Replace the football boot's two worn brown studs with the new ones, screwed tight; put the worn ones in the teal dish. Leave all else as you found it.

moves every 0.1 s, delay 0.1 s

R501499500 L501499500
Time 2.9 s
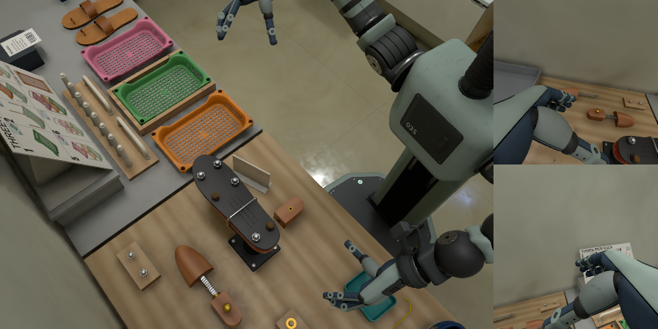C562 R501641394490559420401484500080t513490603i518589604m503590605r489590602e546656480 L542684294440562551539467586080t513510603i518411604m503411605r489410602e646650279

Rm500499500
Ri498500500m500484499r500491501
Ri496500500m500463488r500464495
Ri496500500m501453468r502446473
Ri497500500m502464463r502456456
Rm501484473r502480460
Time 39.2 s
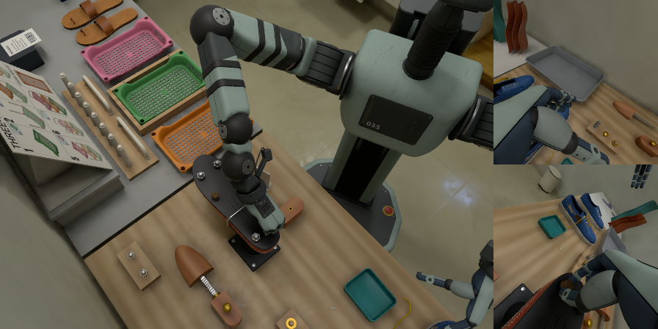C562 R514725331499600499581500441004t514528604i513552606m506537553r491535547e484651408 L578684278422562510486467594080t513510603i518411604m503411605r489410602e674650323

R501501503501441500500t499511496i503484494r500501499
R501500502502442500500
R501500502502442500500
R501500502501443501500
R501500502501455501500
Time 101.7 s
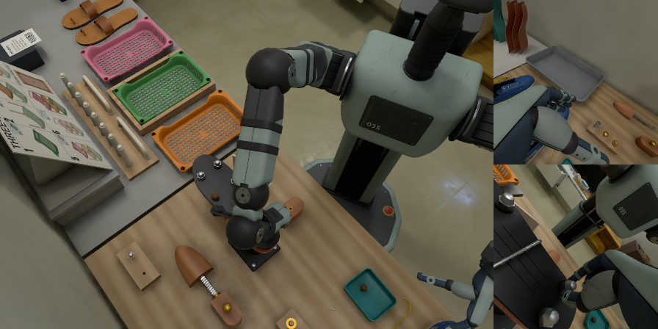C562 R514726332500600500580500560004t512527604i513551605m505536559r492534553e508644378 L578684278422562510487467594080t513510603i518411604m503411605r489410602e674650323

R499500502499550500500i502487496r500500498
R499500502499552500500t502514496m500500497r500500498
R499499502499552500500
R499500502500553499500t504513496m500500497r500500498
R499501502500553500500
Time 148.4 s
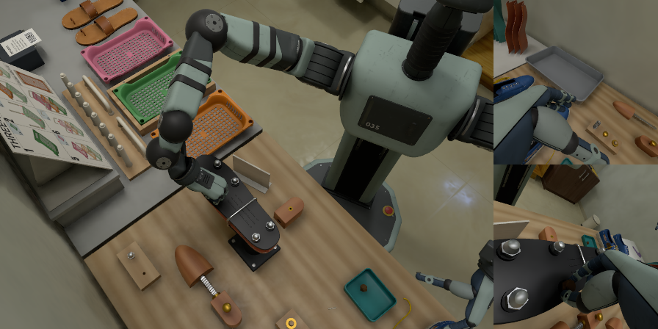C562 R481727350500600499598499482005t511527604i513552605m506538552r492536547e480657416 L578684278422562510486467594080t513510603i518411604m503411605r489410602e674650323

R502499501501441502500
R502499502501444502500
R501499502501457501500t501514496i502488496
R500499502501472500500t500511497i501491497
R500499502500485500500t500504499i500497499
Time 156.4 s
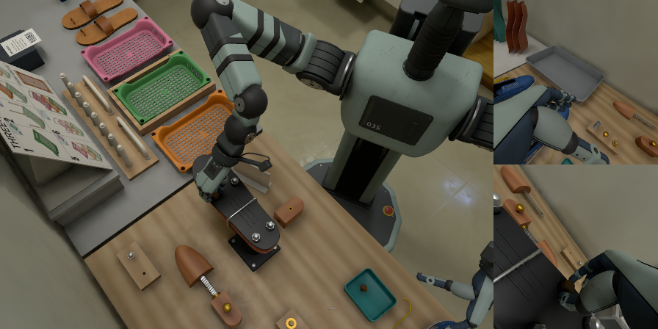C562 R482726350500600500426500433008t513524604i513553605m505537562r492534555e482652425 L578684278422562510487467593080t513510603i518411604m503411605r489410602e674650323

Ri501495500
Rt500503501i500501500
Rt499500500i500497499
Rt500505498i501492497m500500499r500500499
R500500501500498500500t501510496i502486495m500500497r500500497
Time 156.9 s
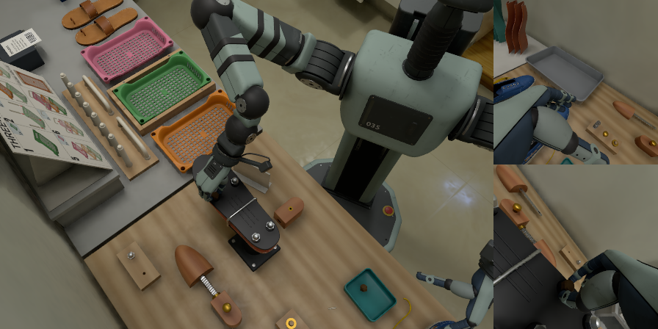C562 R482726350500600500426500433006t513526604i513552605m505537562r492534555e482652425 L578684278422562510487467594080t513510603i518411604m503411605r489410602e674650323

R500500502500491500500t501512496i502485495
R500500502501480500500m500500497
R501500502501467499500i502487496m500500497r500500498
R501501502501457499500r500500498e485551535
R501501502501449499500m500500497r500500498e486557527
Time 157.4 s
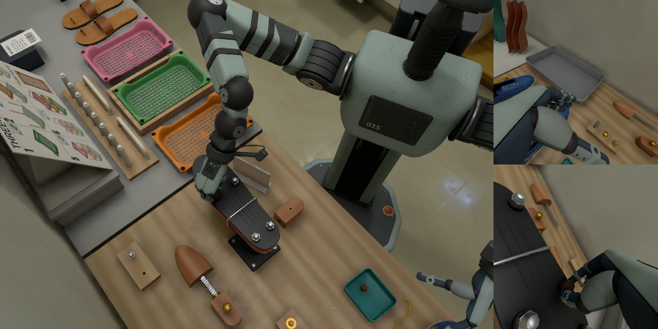C562 R482726350500600500453500412004t514527604i513552605m505537558r492534552e479661434 L578684278422562510487467594080t513510603i518411604m503411605r489410602e674650323

R501501503501446499500
R502501503500444499500m500500498r500500498
R503501502500442500500i503485495m500500498
R502501503501441500500
R502500502501441499500m500500498r500501499
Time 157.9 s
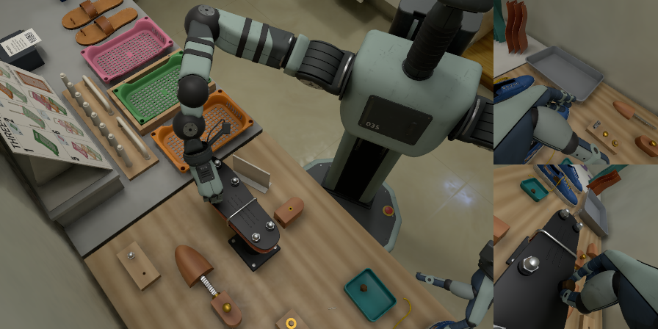C562 R481726350499600499556500417004t512528603i513552606m506537555r492534549e475671436 L578684278422562510486467594080t513510603i518411604m503411605r489410602e674650323

R503500502501441499500
R503500502501441500500
R503500501500442500500t503510497i502485494m500501499r500501499e533455423
R503500501501442500500
R502499501501441501500
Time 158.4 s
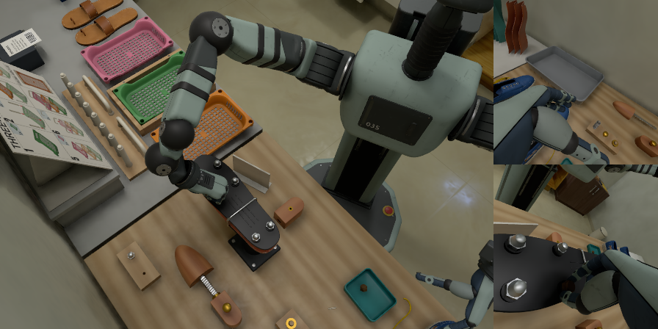C562 R482726350500600499600500506005t512526604i514550605m506538553r492535548e487649402 L578684278422562510486467594080t513510603i518411604m503411605r489410602e674650323

R501500501501441501500t503512496i501488495r500501499
R500499502501452501500
R500499502501467501500t501512497i501489497
R500500501500482500500t500505499i501495499
R500500501500492500500t499500500i501500500r500499501
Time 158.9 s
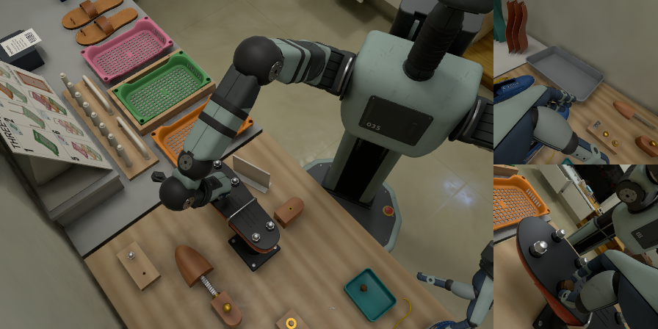C562 R482726351500600500570500571006t514526604i513551605m506538553r492536547e507643381 L578684278422562510487467594080t513510603i518411604m503411605r489410602e674650323

Rt500499500
R500500501500502500500i501500500
R500500501499508500500t499499500i500500499
R500500502499515500500t499498500i500502500
R500500502500530500500t499495500i500504500
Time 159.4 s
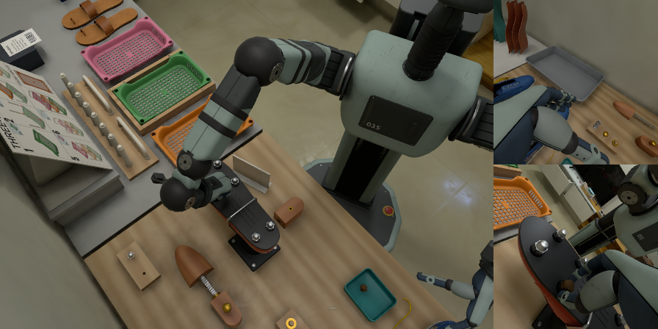C562 R482726351500600500576500565009t514524604i514553605m506538553r492535548e504643383 L578684278422562510487467594080t513510603i518411604m503411605r489410602e674650323

R499499502500546500500t500496500i500504500
R499499502499555500500i500504500m500499503r500500502
R499499502499557500500t500499500i499503500m500499506r500499504e465509561
R500499502499558499500m500498506r500499505
R501499502500559499500m500499506r500499505
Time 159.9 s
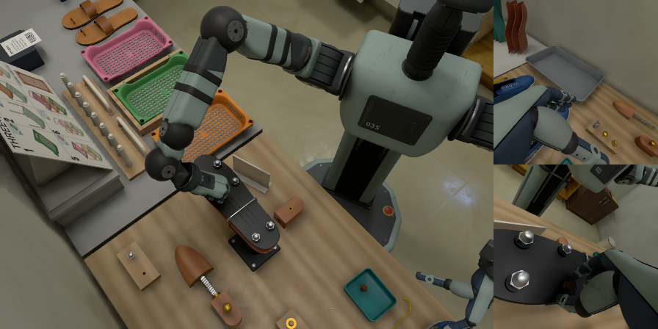C562 R481727351500600500597500477015t513520604i513558605m506537558r492534551e487647412 L578684279422562510487467594080t513510603i518411604m503411605r489410602e674650323

R501499502500558500500
R500499501500557500500t499500500r500500502
R500500501499551500500m500501501r500500501e495517544
R501500500499541500500i500501500r500500501e488534534
R501500501500534500500e484545524
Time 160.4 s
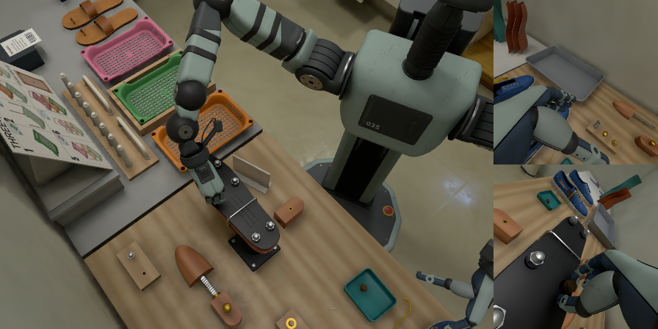C562 R482726351501600500540499408015t513520604i513559605m506537562r492534555e481657438 L578684279422562510487467594080t513510603i518411604m503411605r489410602e674650323

R499500501500534501500m500500501e486541515
R499499502501543501500e491527504
R500499502500552501500t500501500i499499500e495508492
R501499501500553501500t500504500i499496500e499486477
R501498499499550501500i500496500
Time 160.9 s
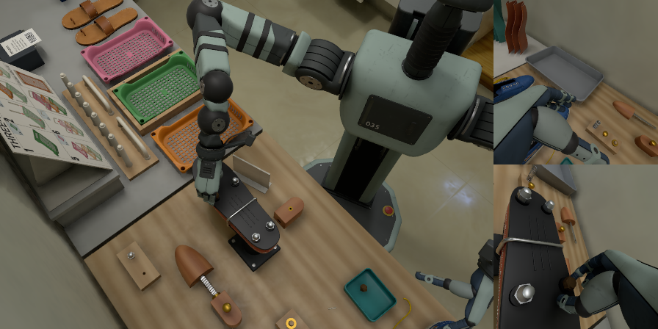C562 R481727351500600500463501407014t513521604i512558605m506537562r492534555e477668439 L578684279422562510486467594080t513510603i518411604m503411605r489410602e674650323

R502498498499541501500t500504500i500495500e510459459
R501498499499529501500t500504500i501495500
R501499501499517500500i500495500
Rt500503500i501495500
Rt500501500i500499500
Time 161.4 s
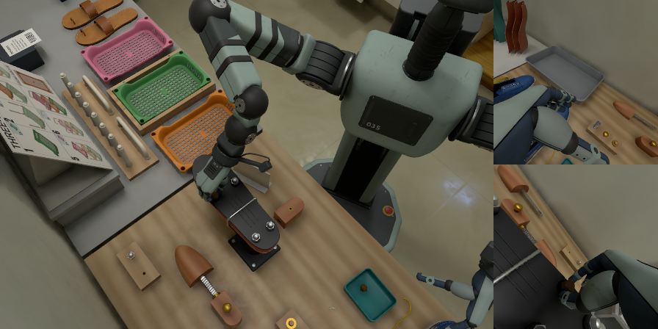C562 R482726351500600500425500433006t512525604i513553606m506537562r492534555e481655425 L578684278422562510487467594080t513510603i518411604m503411605r489410602e674650323

Rt501505499i501493498m500500499r500500499
Rt501510497i502488496m500500497r500500497
R501499501500494500500t501513496i502486495
R501499501501486500500m500500497
R500500502501473500500t501513496i502485495m500500497r500500498
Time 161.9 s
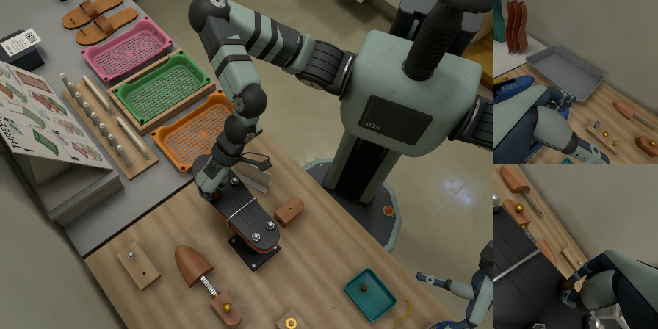C562 R482726351500600500432500427004t513527604i513552605m506537560r492534552e480657428 L578684278422562510487467594080t513510603i518411604m503411605r489410602e674650323

R500500502501461499500r500500498
R501500502500452499500m500500497r500500498
R502501502500446499500e493541521
R502501502501443500500t500511496m500500497r500500498
R502500502501441500500
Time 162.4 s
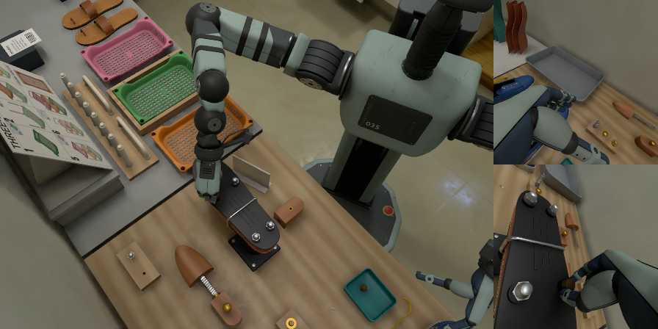C562 R481726350500600500509500400004t513528604i513553606m506537556r492534550e476676441 L578684279422562510486467594080t513510603i518411604m503411605r489410602e674650323

R503500502501441499500
R503500502501441499500m500501498r500501498
R503500502501441499500
R503499502501441500500
R503499501500442500500
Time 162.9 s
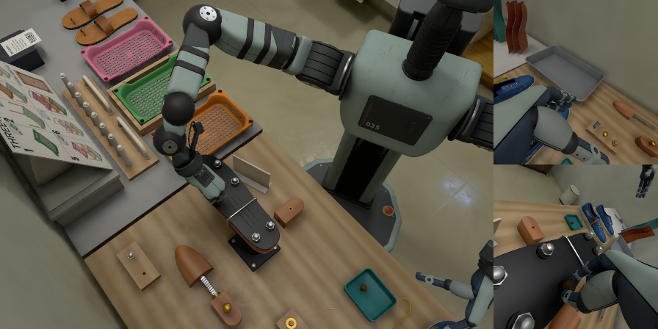C562 R481726350500600500586500449004t511528604i513552606m506538553r492535547e477664427 L578684278422562510486467594080t513510603i518411604m503411605r489410602e674650323

R503499500500442500500t504511497i503484494r500501499e540458422
R503499501501442501500
R502499502501441502500t502514496i502487495
R501499501501447501500
R500499502501461500500
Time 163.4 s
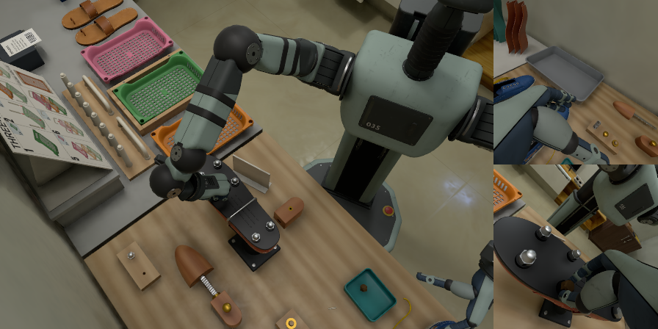C562 R482726350500600499588500548005t513526604i513550605m506538553r492536546e496645391 L578684278422562510486467594080t513510603i518411604m503411605r489410602e674650323

R500499502500476500500t500509498i501492498
R500499502500488500500t500501500i500498500
Rt500499500i500500499
R500500501500501500500t500499500i500500499
R500500501499505500500t500499500i500501500
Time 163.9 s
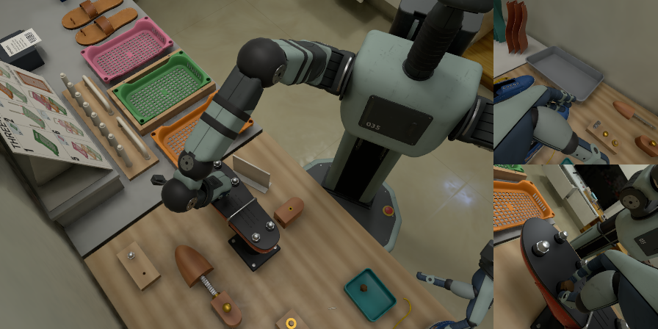C562 R482726351500600500569499572008t513524605i513552605m506538553r492536546e507643381 L578684278422562510487467594080t513510603i518411604m503411605r489410602e674650323

R500500501499512500500i500501500
R500500501500523500500t500496500i500504500
R500500501500540500500t500495500i500506500m500500503r500499504
R499499502499552500500m500499505
R499499503499557500500t500498500r500499504
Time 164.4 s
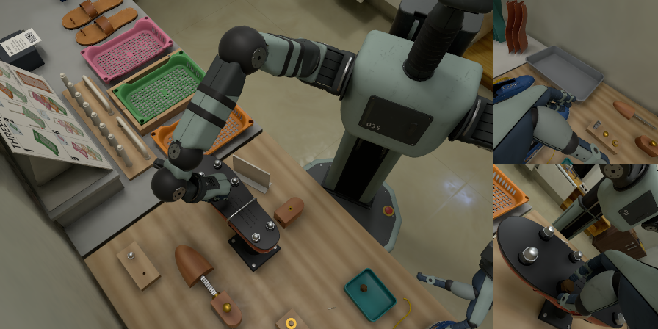C562 R482726350500600500596500527015t513520605i513558605m506538555r492535549e494644396 L578684278422562511487467593080t513510603i518411604m503411605r489410602e674650323

R500499503500558500500m499500505r500499505e470510563
R500499502500558499500i500501500m499500505
R500499501499558499500m500500502r500499504
R500499501499558500500m500500502r500500502
R501500501500555500500
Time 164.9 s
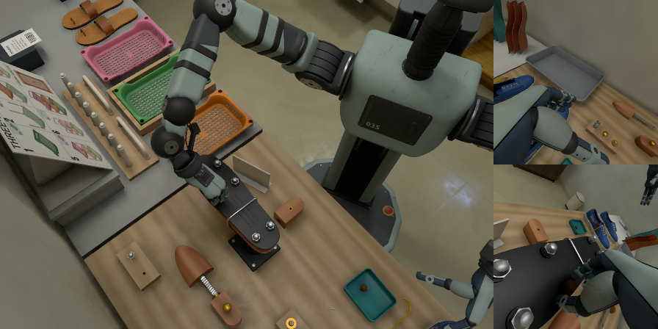C562 R481726351500600500572500431016t512519605i513560605m505537561r492534555e483651429 L578684279422562510487467594080t513510603i518411604m503411605r489410602e674650323

R501500501500545500500e490528538
R501500501500537500500m500500501e484544528
R500500501500534501500e485544519
R499500501500541501500e491530508
R500499501500550501500t500502500i500499500e495511495
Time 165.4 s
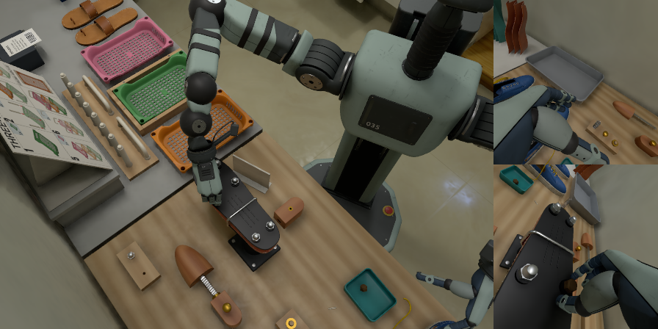C562 R482727351501600500506500400016t512519605i513560605m505537562r492534555e478668443 L578684278422562510487467594080t513510603i518411604m503411605r489410602e674650323

R501498501500554501500t500506500i500495500e497493481
R501497500499551501500e502474466
R501498499499544501500t500506500i500495500
R501498499499533501500t500505500i500495500
R501499500499520500500t500505500i500495500
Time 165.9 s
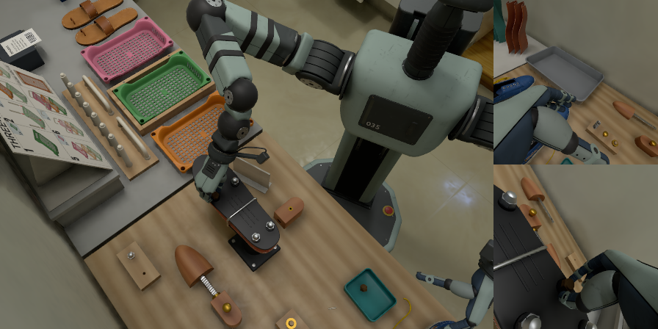C562 R482726351500600500431500427007t512526605i513554606m505537562r492534555e480657428 L578684278422562510487467594080t513510603i518411604m503411605r489410602e674650323

R501499501499509500500t500501500i500494500
Rt501505499i500496499
Rt502510497i502491497m500500499r500500499
Rt502516495i502487495m500500497r500500497
R501499501500497500500t502516494i502486494
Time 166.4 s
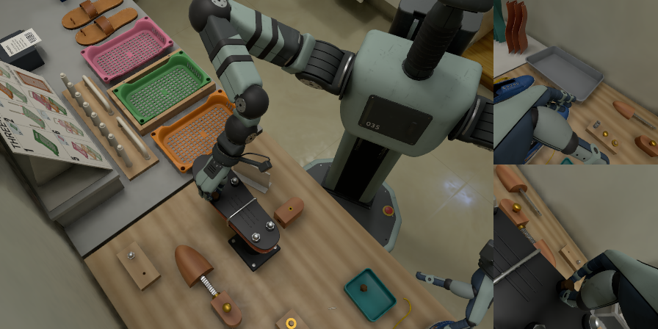C562 R482726351500600500426500433004t512527605i513552606m505537561r492534554e481654425 L578684278422562510487467594080t513510603i518411604m503411605r489410602e674650323

R501500501500489500500t502516494i502485494m500500497
R500500501501477499500m500500497r500500498
R500500502501464499500r500500498
R500500502501455499500t502515495i503485495m500500497r500500498
R501500502500449500500
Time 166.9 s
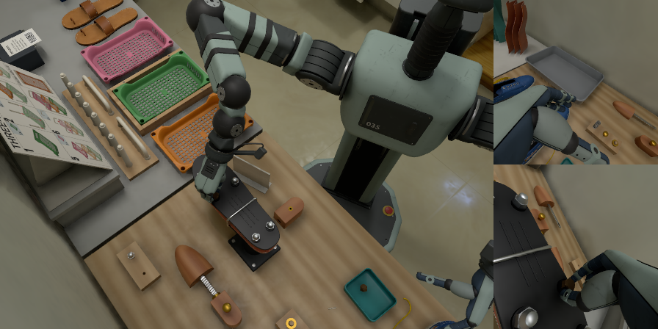C562 R481726351501600500464500407004t513528604i513553605m505537557r492534551e477669439 L578684279422562510487467594080t513510603i518411604m503411605r489410602e674650323

R502500502500446500500m500500498r500500498
R503500502501443500500m500500498e497507496
R503500502501442500500
R503500502501441499500t502513496i502483494m500500498r500501498
R503500502501441500500
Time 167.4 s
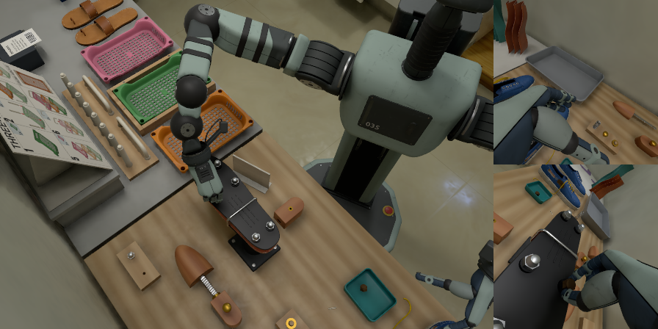C562 R481726350500600499559500419003t511529604i514553606m505537554r492534548e476670435 L578684278422562510486467594080t513510603i518411604m503411605r489410602e674650323

R504499502501441500500
R504499502501441500500
R504500501501442500500t505514496i502483494m500501500r499501499e535456421
R503499500501442501500e547460422
R503499501501441501500
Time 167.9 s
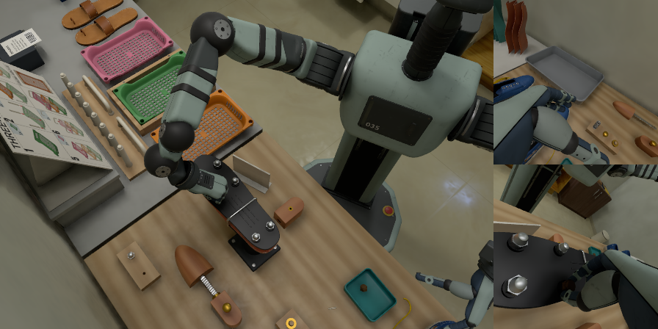C562 R481726350500600499599500510004t512527605i513551605m506538553r491536547e489648401 L578684278422562510486467594080t513510603i518411604m503411605r489410602e674650323

R502499502501442501500
R501499502501455501500
R501499502501470501500t502517494i502486495
R500499502500485500500
R500498502500495500500
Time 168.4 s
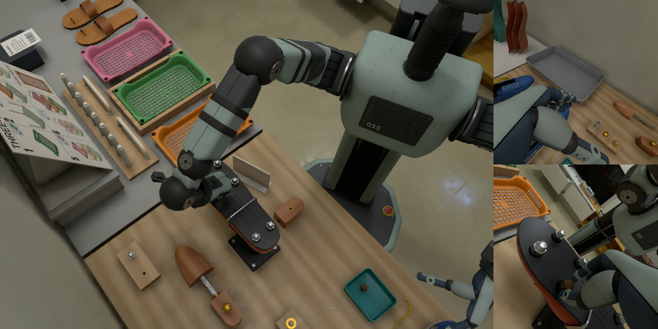C562 R482726351500600500570500571005t513527605i513551605m506538553r491536546e507643381 L578684278422562510487467594080t513510603i518411604m503411605r489410602e674650323

hold
R501498501
hold
hold
R500498501
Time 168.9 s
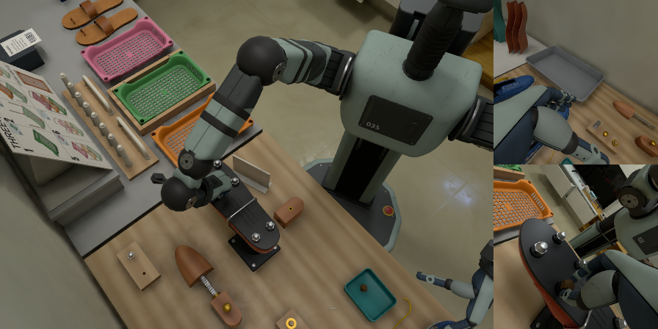C562 R482725351500600500570500572004t512527605i513551605m506538553r491536546e507642381 L578684278422562510487467594080t513510603i518411604m503411605r489410602e674650323

R500496501
hold
hold
hold
R503490500
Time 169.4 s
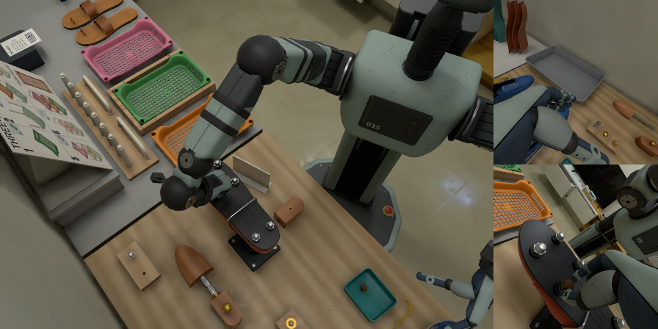C562 R482724351500600500570500572004t512527605i513551605m506538553r491536546e507642381 L578684278422562510487467594080t513510603i518411604m503411605r489410602e674650323

R508481498e500494507
R520478492498503500500e498493511
R532482486497506499500
R544488479496509498500
R552493475495512498500
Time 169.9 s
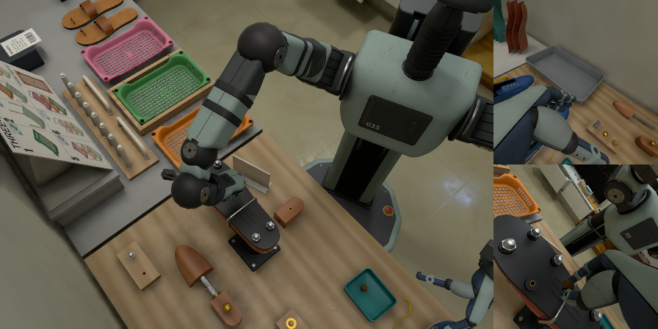C562 R494716344501600496575502566004t512527605i513552605m506538553r491536546e507638387 L578684279422562510487467594080t513510603i518411604m503411605r489410602e674650323

R556497474494514497500
R557498473494515496500
R557499473493516495500
R557501473493517495500
R557504473493518494500
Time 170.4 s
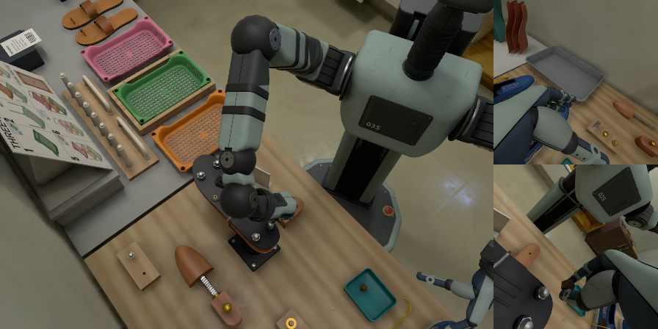C562 R523715329504599485590503543004t512528605i513552605m506538553r491536546e504639390 L578684278422562510487467594080t513510603i518411604m503411605r489410602e674650323

R556509473492519494500
R554517474492519493500
R552524475492518493500
R550531477493517492500
R547536478493517492500
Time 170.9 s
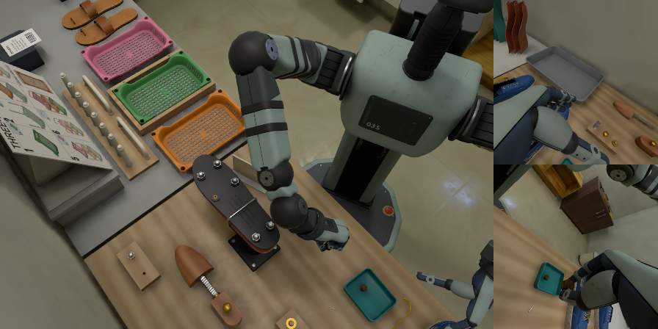C562 R551724315508596472599495512004t512528605i513552605m506538553r491536546e504644382 L578684278422562510487467594080t513510603i518411604m503411605r489410602e674650323

R545541478493516492500
R544542479493515493500e508533465
R543543480494513493500
R540542482495511493500
R534540485496509495500
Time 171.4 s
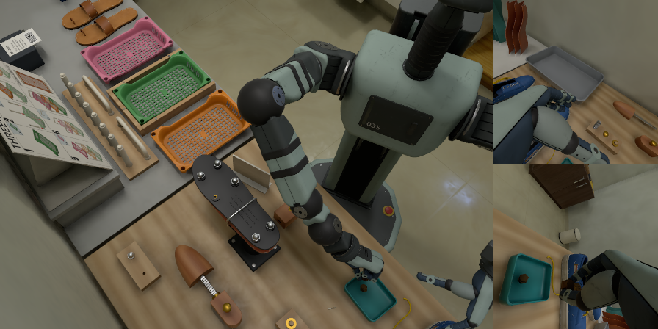C562 R574745303512591461598482488004t512528605i513552605m506538553r491536546e509660365 L578684278422562510487467594080t513510603i518411604m503411605r489410602e674650323

R526536488497507496500
R516529493498504498500
R508522497498502499500
R503512500
R500505501
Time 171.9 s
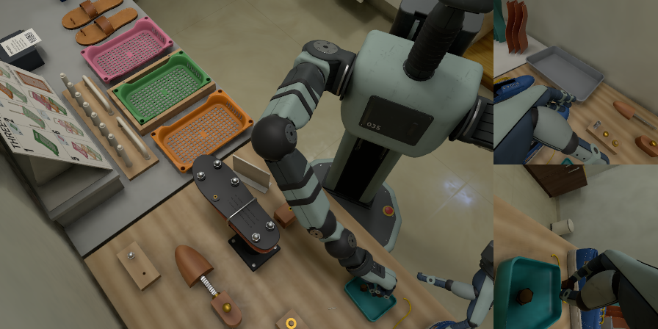C562 R582758299512590457596478481004t512528605i513552605m506538553r491536546e514672357 L578684278422562510487467594080t513510603i518411604m503411605r489410602e674650323

hold
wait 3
R499499502
hold
hold
R499499501
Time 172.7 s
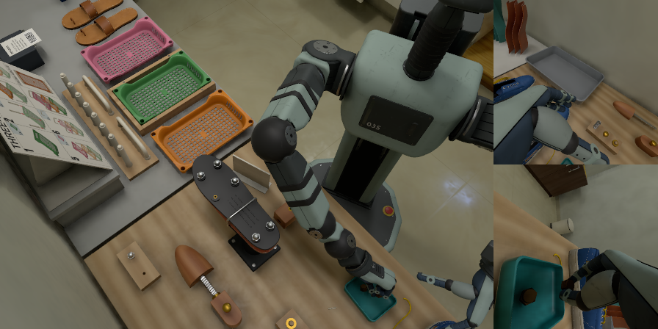C562 R582758299512590457596478482004t512528605i513552605m506538553r491536546e514672357 L578684278422562510487467594080t513510603i518411604m503411605r489410602e674650323

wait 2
R499500501
R498502500
R498504499
R498505499
R498505499
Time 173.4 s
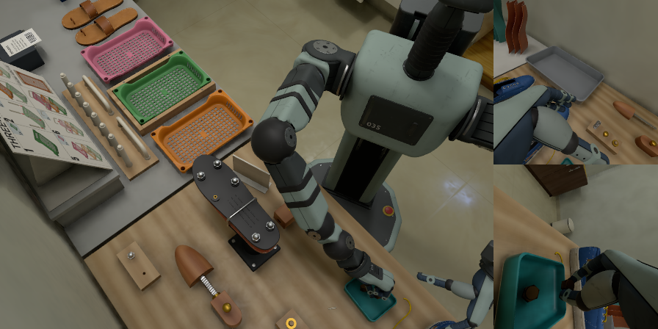C562 R581760298512590457596478482004t512528605i513552605m506538553r491536546e514674357 L578684278422562510487467594080t513510603i518411604m503411605r489410602e674650323

R497505499
R498505500
R498505500
R498505500
R498505500
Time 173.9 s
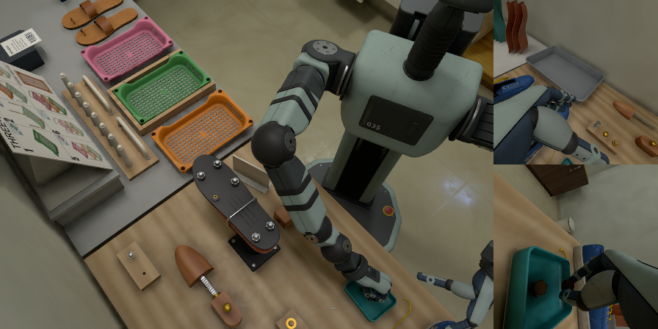C562 R580763297512590457596478482004t512528605i513552605m506538553r491536546e514676357 L578684278422562510487467594080t513510603i518411604m503411605r489410602e674650323

R499504500
R499504500
R498505500
R498505500t501516495i503485495
R498505500
